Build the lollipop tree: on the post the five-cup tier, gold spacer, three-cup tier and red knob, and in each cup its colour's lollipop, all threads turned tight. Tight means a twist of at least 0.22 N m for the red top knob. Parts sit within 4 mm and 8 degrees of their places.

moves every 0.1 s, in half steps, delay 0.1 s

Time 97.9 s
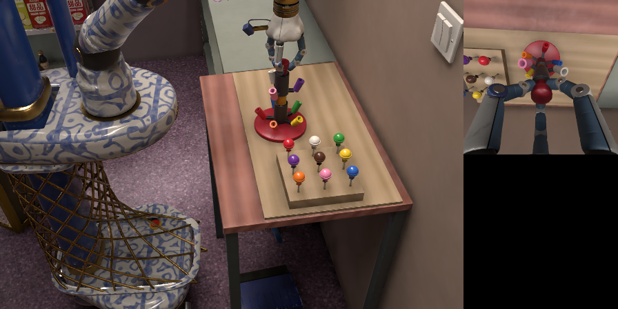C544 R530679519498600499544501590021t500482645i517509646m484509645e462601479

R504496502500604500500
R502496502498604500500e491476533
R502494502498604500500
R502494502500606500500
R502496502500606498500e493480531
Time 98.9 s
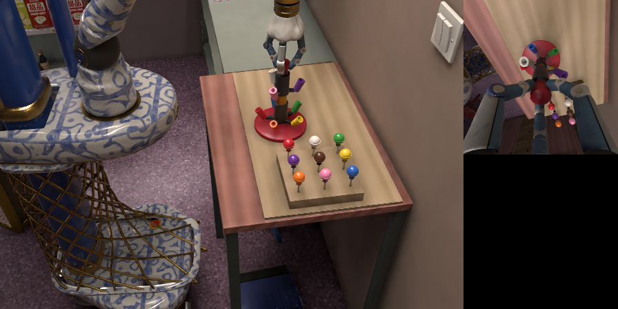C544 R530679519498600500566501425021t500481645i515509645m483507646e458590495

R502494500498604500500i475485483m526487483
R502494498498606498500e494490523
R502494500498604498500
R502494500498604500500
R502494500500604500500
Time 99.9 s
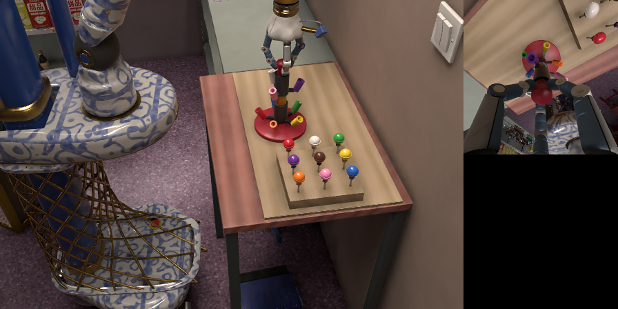C544 R530679519499600500415499447024t500481645i517511646m482510647e456586507

Rt500498499i500500499m500499499
Rt500498499i501500499m499499498
Rt500493500i505502499m495502498
Rt500493501i507502499m495503498
R500498500500498502500i507502500m496503499
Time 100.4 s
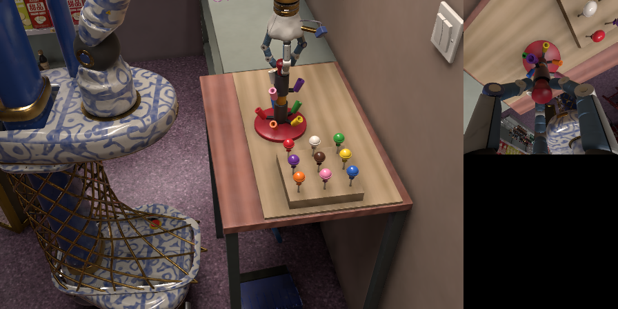C544 R531679519499600500415499448035t500475645i521513646m477512646e456586507

R500500500500494502500t500498501i503501500m498502500
R500500500500470500500i501500501m500501501
R498500500500430500500
R498500500500402500500
R500500498500392500500e502506476
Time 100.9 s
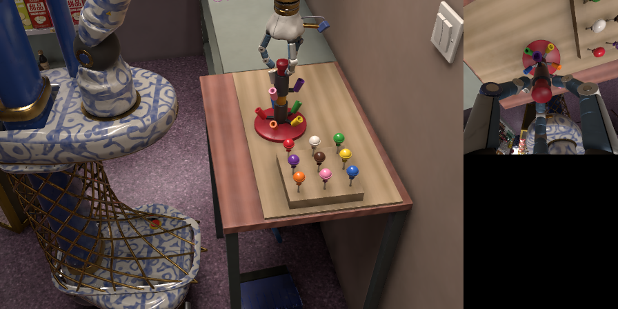C544 R531678519498600500438499421042t500471646i526514647m474515646e457587506

R500500500502392500500
R500500500502392500500
R500500500502390500500
R500498500502390500500e504510472
R500498498502392500500
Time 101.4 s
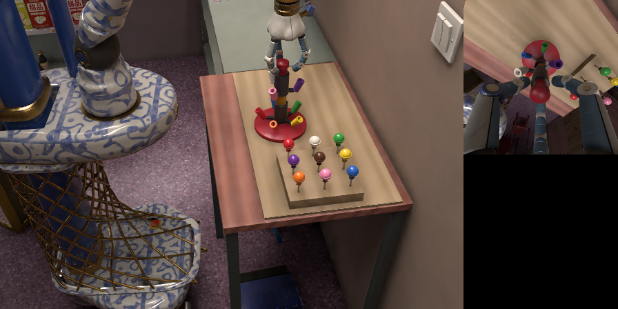C544 R531678519498600500534501406042t500471646i526514647m475515646e457588500

R500500498500392500500
R498500500500390500500e505514467
R498500500502392500500
R500500498502392500500
R500500502502392500500e509520467
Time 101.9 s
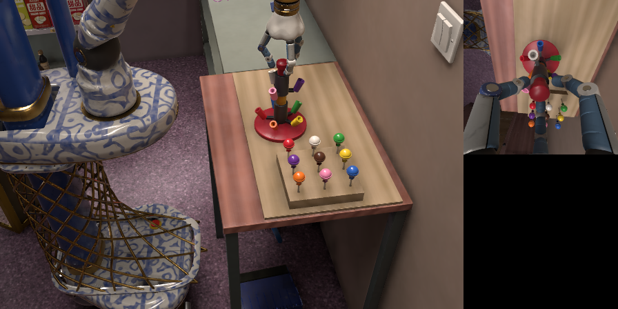C544 R530678519498600500598502479042t500471646i526514647m475515646e459592492

R500500502500390500500
R500500498500392500500
R500500500502392500500e511528465
R500500500502392500500
R500500500500402500500t500504500i495498500m504498500
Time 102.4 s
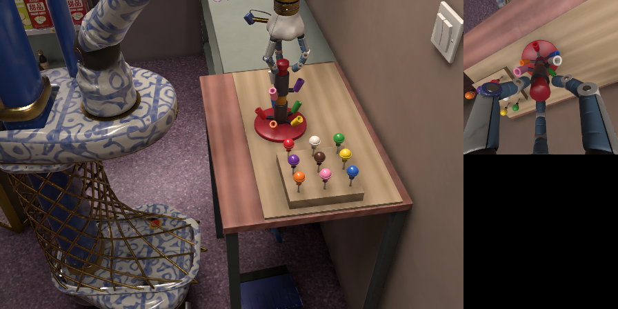C544 R531678519499600500569501573042t500471646i526514647m475515646e461597483

R500500500500418500500e510524475
R500500500500444500500t500504500i495498500m504498500
R500500498500470500500t500504500i495497500m504498500
R498500500500488500500t500504500i499499499m504498500
Rt500499500i500499499m504498500
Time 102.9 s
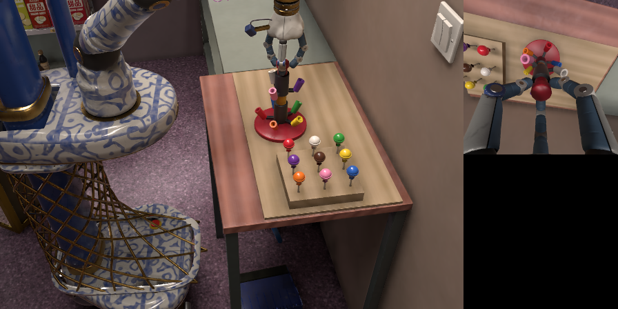C544 R531678519499600499520501598031t500477647i520513647m480512646e463602478

R500500500m504498500
Rt500501500m500499500
Rt500508498i492494497m507496497
R500498500500524500500t500513496i486491494m513492493
R500500500500566500500t500516493i481488490m519489489
R500498500498596500500t500516492i479487488m519488488e492476527
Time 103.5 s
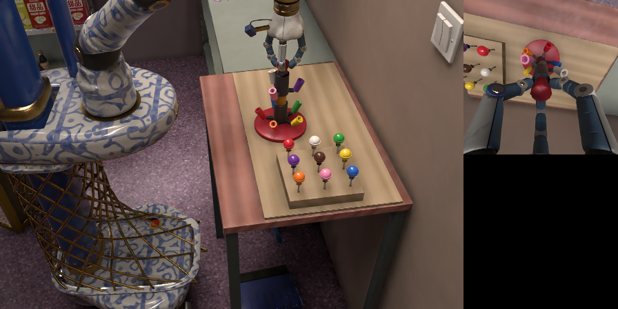C544 R531678519499600500526501596028t500478646i520512646m483510646e463602478

R500498500498604500500t500518491i477486487m521487487
R500498502500604500500t500520490i475485485m524486485
R500496502500606500500t500522489i473484483m525486483
R500496502500604500500e492480529
R500496502498606500500
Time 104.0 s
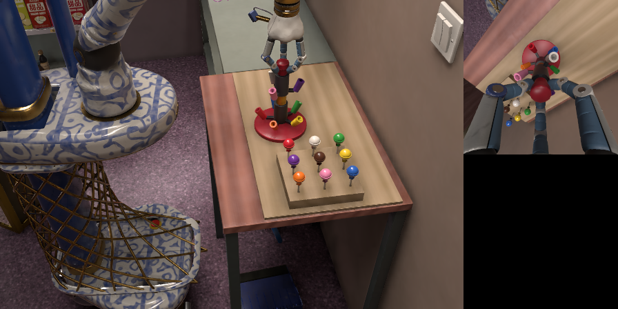C544 R530679519498600500593502536024t500479646i518511646m484509645e460595487

R502496502498606500500t500522488
R502496504498608498500e493482531
R502496504500606498500
R502496502500604498500
R504496502498606498500
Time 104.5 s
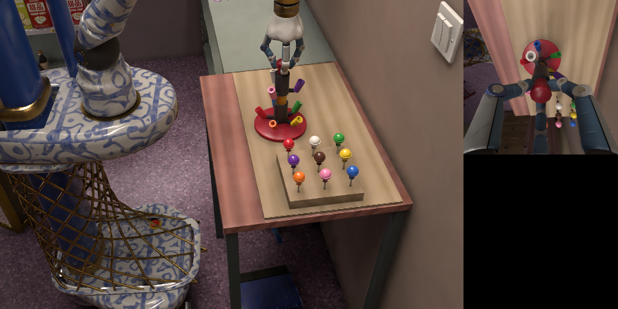C544 R530679519498600500581502442023t500480645i517511645m485509645e459591494

R504496500498606500500e496490526
R504494498498606500500i474488483m521484484
R500492498498606500500t500520490i472488483m519482485
R500494498498592498500
R498492498498564498500i471490482m517480485e495494510
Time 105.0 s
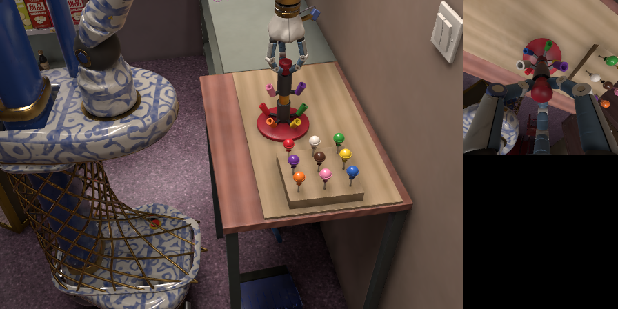C544 R531680519498600501497500400021t500481645i519508645m489512644e458588502

R498498500500472500500e503504492
R500498500
hold
Ri476486484m520485485
hold
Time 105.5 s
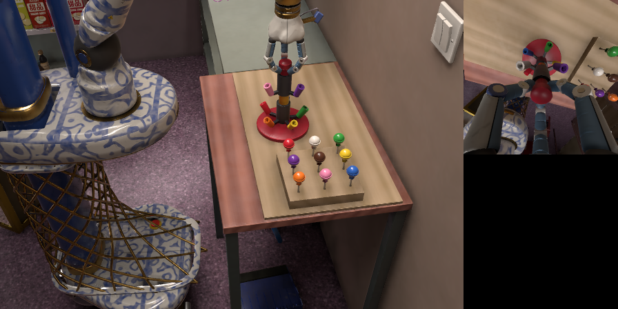C544 R531680519498600501494500400020t500481645i515512644m486508644e458588502

R496498500500506502500t500522488i473484481m523483482
R496502500500518502500i473483480m524483481
R496504500500526500500t500523487i472483480m524482481
R496504500498530500500
R498502500498532502500
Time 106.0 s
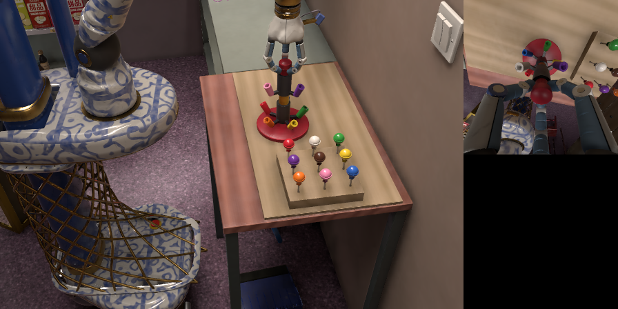C544 R531680519498600501483501401018t500482644i516511644m488508644e458588502

R498502500500532502500
R498502500500526500500t500522488i470486480m520480483
hold
hold
R500500500502496502500t500518491i475489485m516485487
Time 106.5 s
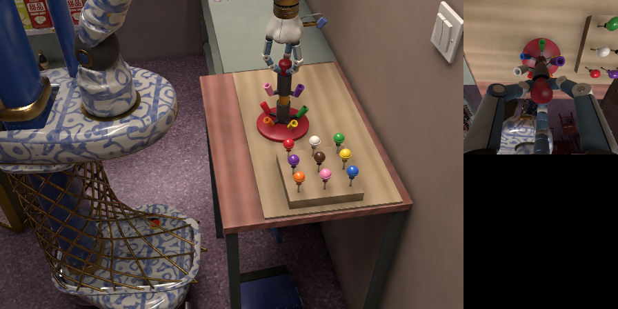C544 R530680519499600500462499408018t500482644i518508644m490509643e457587504

R500498500502492502500t500507497i489496496m506493496
Rt500499500i500500501m500500501
R500496500t500499500i501500500m499500500
Rt500499499i501500499m499500499
R502498500500500500500t500499499i501501499m498500499
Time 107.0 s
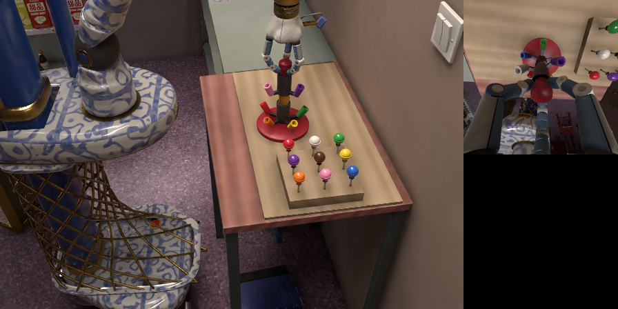C544 R530680519498600500466500406022t500479645i520509646m489510645e457587504

Rt500495500i503503500m494502500
Rt500491501i506505501m487505501
Rt500492502m485505502
Rt500496501i503503501m491503501
Rt500499501i501502501m496501501
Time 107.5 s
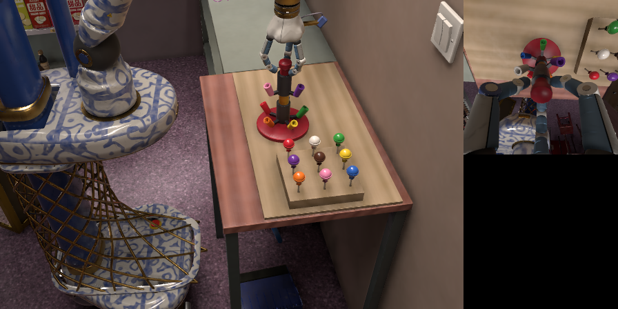C544 R531680519498600500466500406040t500471645i525513646m478514645e457587504

R500500500500500498500
hold
R500498500
R502494498
R500488500
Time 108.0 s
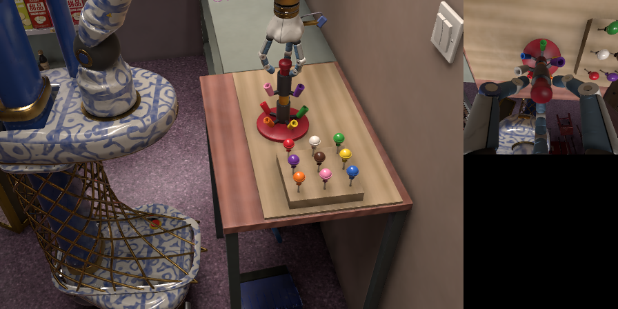C544 R531680519499600500466500406045t500470646i526515647m473516646e457587504

R500486500
R500486500
R500490500
hold
hold
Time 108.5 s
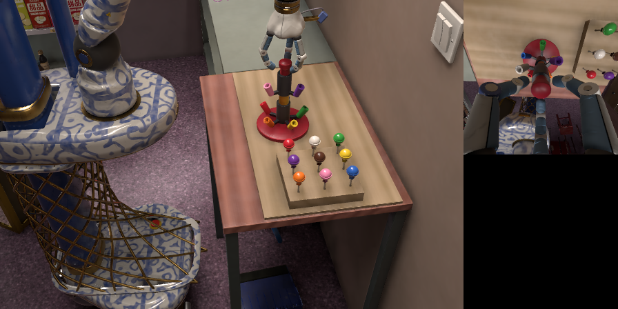C544 R531677519499600500466500406045t500470646i526515647m473516646e456587505

Rt500502500i498499500m501499500
Rt500505500i496498500m504498500
Ri496498500
Rt500505500i496498500m504498500
Rt500504500i496498500m504498500
Rt500504500i496498500m504498500
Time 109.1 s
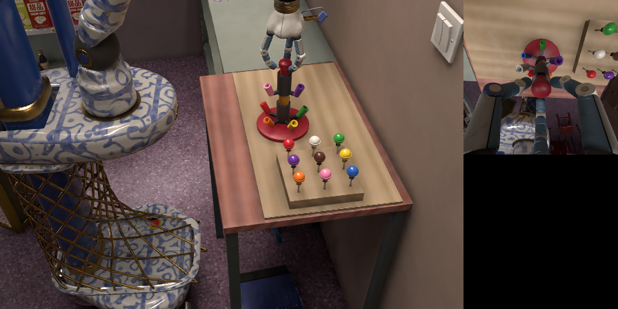C544 R531677519499600500466500406035t500475646i522513647m477514646e456587505

Rt500499500i500500499m504497500
Rt500499500m504497500
hold
Rm504498500
Rt500504499i496498499m504498498
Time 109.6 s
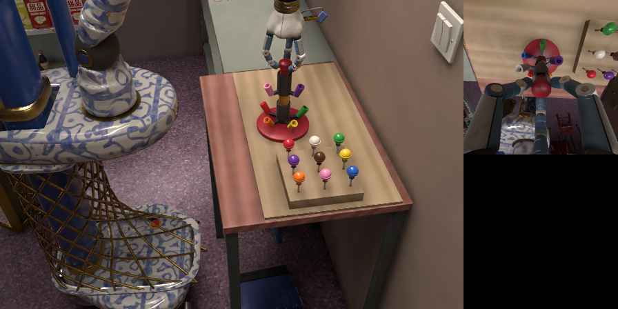C544 R531677519499600500466500406030t500476647i522513646m483510647e456587505

Rt500511496i487492495m513493494
Rt500515494i482490492m517490490
Rt500516493i480488490m520488488
Rt500518491i478487487m522487485
hold
hold
Rm522487486
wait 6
R502496500500496500500
R502492500500490500500
R500490500500478500500t500519490i477485486m524487484
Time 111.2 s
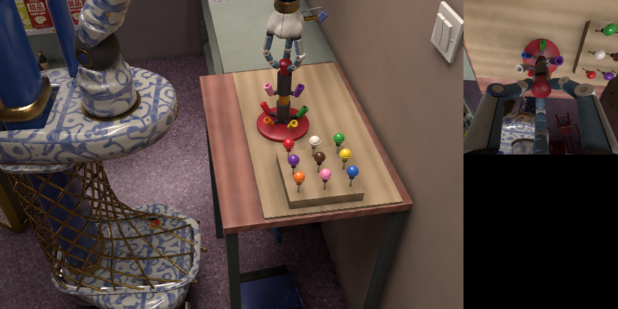C544 R531677519499600500468500405026t500479646i520513645m484509646e456587505

R500488500500468500500t500521488i474483483m527485481
R500488500500464498500t500524487i472481480m530485478
R500488500500462498500t500525486i472479479m533485476
R498488500500462500500i474478480m534487476
R498490500500462500500i475478480
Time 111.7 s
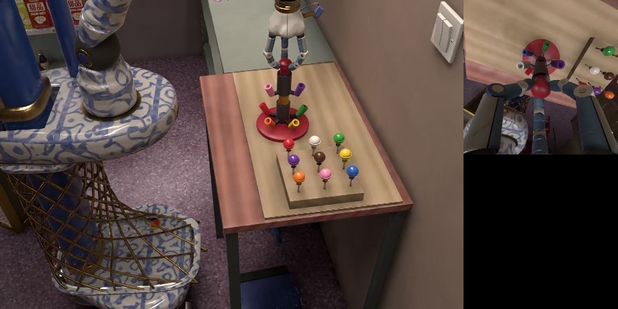C544 R531677519499600500497500400025t500479646i517514645m482506646e456587503

R498490500500462498500e497500488
R498490500500462498500i475477480m535488476e499502486
R498492498500464500500
R498496500500468500500
R498500500500476500500
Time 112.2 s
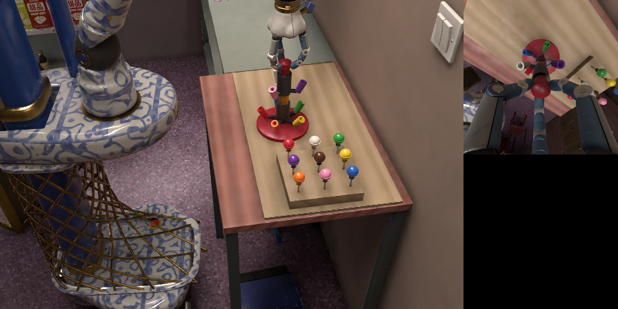C544 R531677519499600500530500405025t500479646i517514645m482507646e457588501

R498502500500484500500
R498504500500482500500i475476479m535489476
R498506500500474500500
R498506500500446500500
R500506500500416500500
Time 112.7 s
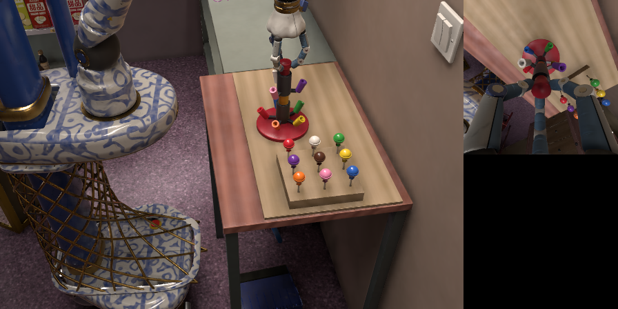C544 R531677519499600500551500414025t500479645i518513645m483508646e457588500

R500506502500402500500e508514471
R500506502500400502500
R498506502500400502500
R498506502500402500500
R498506502500400500500t499523487m531485478e507518465
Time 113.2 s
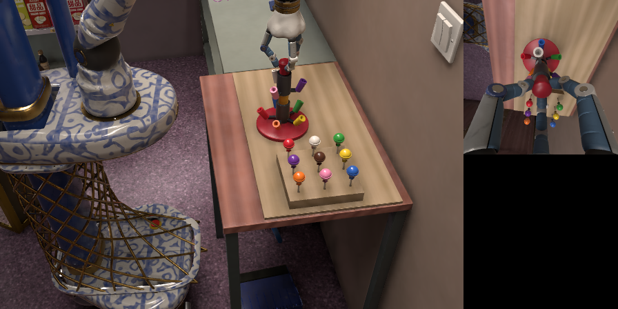C544 R531677519500600499600500494025t500480645i521512646m486511645e458591492

R496506502500400502500
R496506502500400502500
R496506502500402502500e511524467
R496506502498402502500t499523488i469479478m529484478
R494506501498400500500
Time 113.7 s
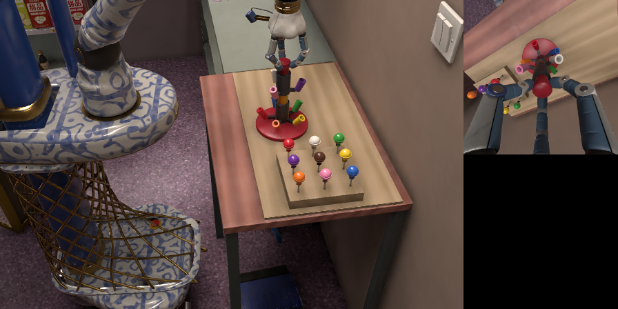C544 R532677519500600500572500569025t500480645i522512645m487511645e460596485

R492508501500400500500e509528465
R492508499500400502500e511532463
R494508499498400502500e511532469
R494508499498408500500e510530473
R494508497500442500500
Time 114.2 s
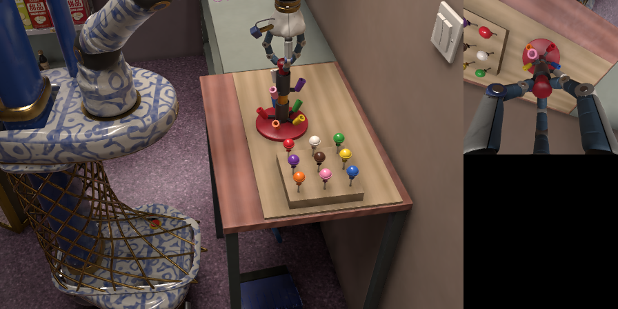C544 R532677520500600500489500599025t500480645i521512645m486511645e463603477

R494508495500478502500
Rt499523488i469480478m529483478
hold
Rt500518491i476484485m523487485
R494504495t500506497i491494496m509495496
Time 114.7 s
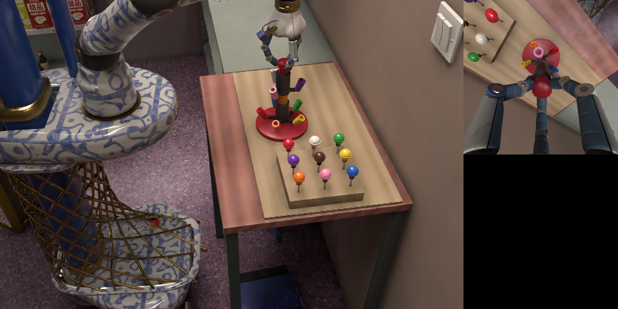C544 R532677520500600500472500596025t500480645i521512645m486511645e464605475

R494500495t500499500i501500500m501500500
Rt500499500m500501500
R494500497t500498500i502500500m500501499
R496500498t500497500i503501500m502500499
Rt500495500i505502500m499501498
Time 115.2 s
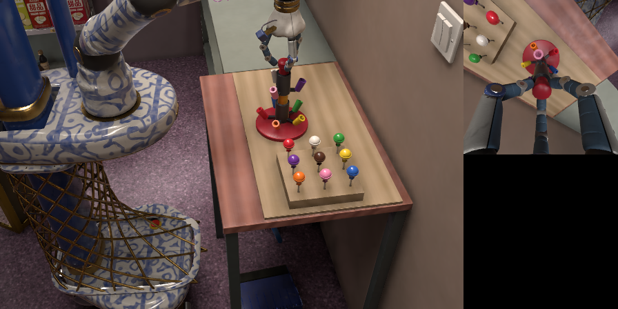C544 R531676519500600500472500596032t500478645i522513645m480513647e463605475

Rt500495501i503502501m496502499
Rt500495501i502501501m494502499
Rm495502500
Rm497500501
Rm499500501
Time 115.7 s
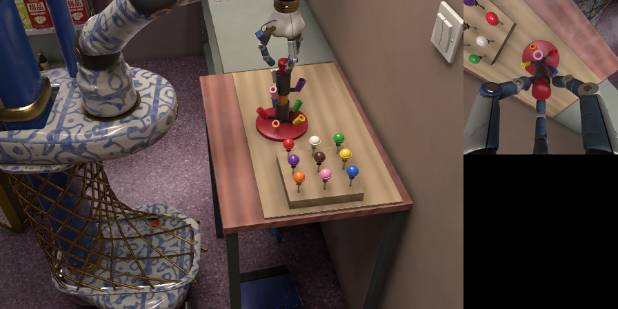C544 R531676519500600500472500596044t500471646i526515646m474516646e463605475

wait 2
R500494500
R500486500
R501480494502500502500
R507484485504498504500t500502500i498499500m502499500
R516504473509498509500t500504500i496498500m504497500
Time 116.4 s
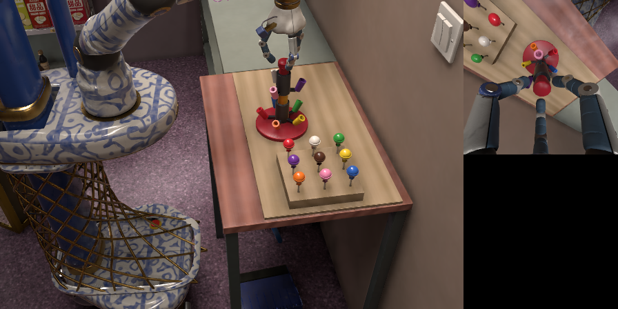C544 R531673519499600501472499596044t500471646i526515646m473515647e463604475

R523530460511498515500i496498500m504497500
R530554447513496517500i497498499m504498499
R533570443518494519500t500507498i490494496m510494496
R536578453518496521500t500513495i484490492m517491492
R537580469518496521500t500499501i502501501m499501501e558590499
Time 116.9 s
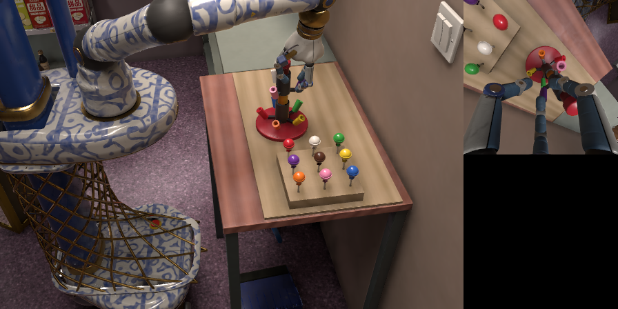C544 R538685507483598514470481594025t500478645i517510644m482510644e471617470

R535580491516496519500i507504504e561590515
R533578509513496515500
R524568520511496511500
R512556521507498507500
R503536514
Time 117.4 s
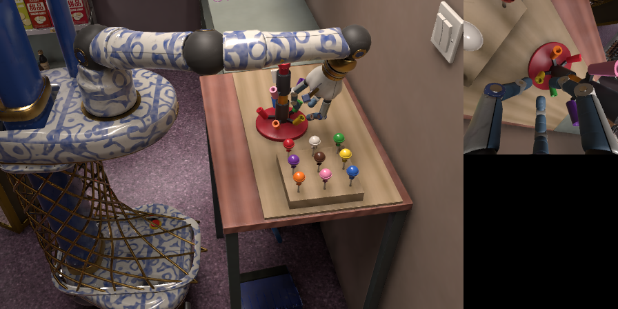C544 R546705507467591526471464589032t500475647i521512647m479512646e486639475

R499520508500500500500
R498508502m499500500
hold
hold
hold
hold
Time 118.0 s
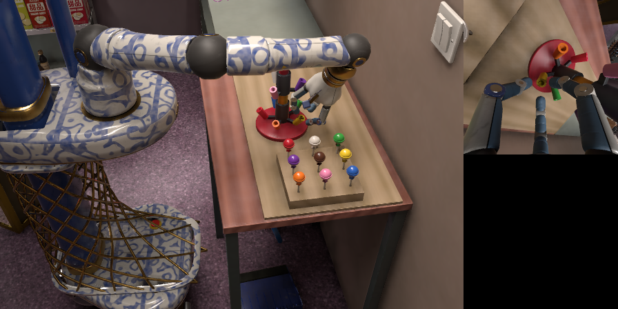C544 R546709509467591526471464589033t500475647i521512647m478512646e488643476

hold
R496504502
R492512505
R489522509
R489526511t500503500i497499500m502499500
R491522509t500505500i495498500m504498500
R492516505t500505500i495497500
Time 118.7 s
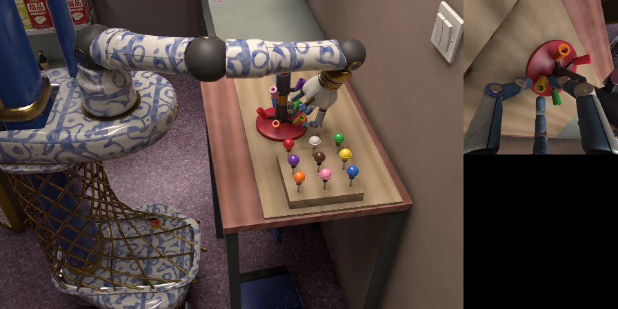C544 R544713511467591526471464589032t500476647i521512647m479512646e487643475

Rt500505500i495497500m504498500
Rt500505500i495497500m504498500
Rt500505500i495497500m504498500
Rt500505500i495497500m504498500
Rt500501500i499499500m504498500
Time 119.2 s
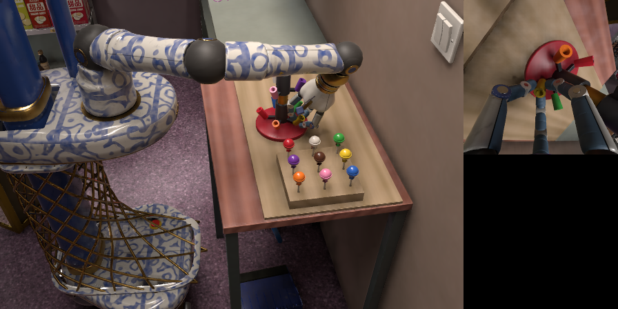C544 R543715511467591526471464589017t500484647i514508647m484509646e486644474

Rm504498500
Rt500502499i497498499m501499500
Rt500507497i492495496m504498497
Rt500509496i489494494m507496495
R502500502500494500500i490494495m507496496
R504500506500490500500t500507497
R505500508500488500500
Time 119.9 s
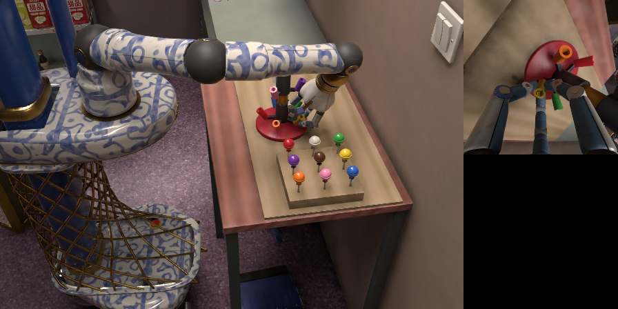C544 R543715511466591526470464588013t500486647i512508647m487508646e487644474

R504500506500488500500
hold
Rt500509496i489493494m508495496
Ri487492493m509495496
Rt500510495m509494495
hold
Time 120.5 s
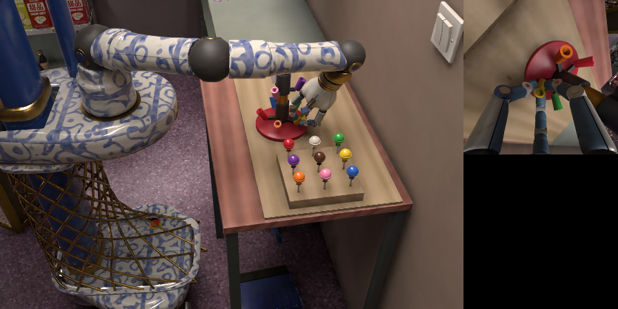C544 R543716512464590523464463586012t500486647i512507647m488507646e488645477

hold
Rm509495495
R502498500500502500500
hold
R500500500500502500500
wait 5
R498498496500508500500
